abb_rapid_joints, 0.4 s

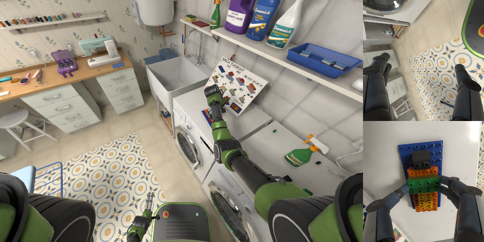R joints -4 40 66 -38 -94 -112, 708 -241 904, -2 2 -100, -32 95 2, 57, tips 0 -36 144, 12 38 146, -12 38 146. L joints -7 -34 74 -2 -34 8, 203 220 511, 72 0 -69, -69 0 -72, 126, tips 0 75 145, 12 -74 147, -12 -74 147. Torso joints 595. Base. Head 0 52. Camera 108 0 1595, 62 0 -78, 0 -100 0
T_ROB_R: MoveAbsJ [-4.1,39.8,65.9,-37.5,-93.7,-111.6], vmax, fine, tool0;
T_ROB_R: g_MoveTo 57.0;
T_ROB_R: Set_thumb [0.0,-36.2,143.6];
T_ROB_R: Set_index [11.5,37.9,146.1];
T_ROB_R: Set_middle [-11.5,37.9,145.8];
T_ROB_L: MoveAbsJ [-6.9,-34.0,73.6,-1.6,-33.6,8.2], vmax, fine, tool0;
T_ROB_L: g_MoveTo 126.1;
T_ROB_L: Set_thumb [0.0,75.1,145.5];
T_ROB_L: Set_index [11.5,-74.1,146.5];
T_ROB_L: Set_middle [-11.5,-74.1,146.5];
Set_torso [595.1];
Set_base [0.0,0.0,0.0];
Set_head [0.1,51.5];

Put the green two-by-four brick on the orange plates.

T_ROB_R: MoveAbsJ [-4.1,39.7,66.2,-37.6,-93.8,-111.7], vmax, fine, tool0;
T_ROB_R: g_MoveTo 67.6;
T_ROB_R: Set_thumb [0.0,-42.5,143.7];
T_ROB_R: Set_index [11.5,43.8,146.2];
T_ROB_R: Set_middle [-11.5,43.8,146.0];
T_ROB_L: MoveAbsJ [-6.9,-34.0,73.5,-1.6,-33.5,8.2], vmax, fine, tool0;
Set_base [-0.1,0.0,0.0];
